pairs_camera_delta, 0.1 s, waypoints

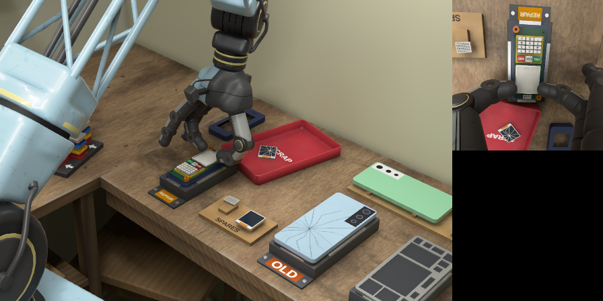R -28 5 1414, -19 90 40, -72 -40 56, 29, tips 0 -28 158, 30 95 177, 0 25 161, -30 94 176. Camera 806, 2 -85 -53

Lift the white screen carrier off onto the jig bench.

position x=+1 y=-7 z=-5 rotation rx=+0.1 ry=-0.2 rz=-0.4 grip=-15 thumb thumb_x=+0 thumb_y=+11 thumb_z=-6 index index_x=+0 index_y=+0 index_z=+0 middle middle_x=+0 middle_y=-19 middle_z=-9 ring ring_x=+0 ring_y=+0 ring_z=+0
